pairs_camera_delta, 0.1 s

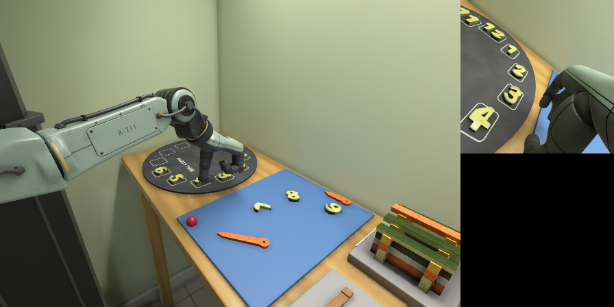R -23 67 671, 1 89 46, 80 -28 53, 31, tips 21 21 131, 22 91 132, 8 52 89, -13 48 80. Base. Camera 1270, 0 -90 -44

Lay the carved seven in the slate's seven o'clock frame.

position x=+29 y=+8 z=-18 rotation rx=-0.6 ry=+15.4 rz=+7.2 grip=+1 thumb thumb_x=+0 thumb_y=+0 thumb_z=+0 index index_x=-1 index_y=+0 index_z=-1 middle middle_x=+0 middle_y=+0 middle_z=+0 ring ring_x=+0 ring_y=+0 ring_z=-1
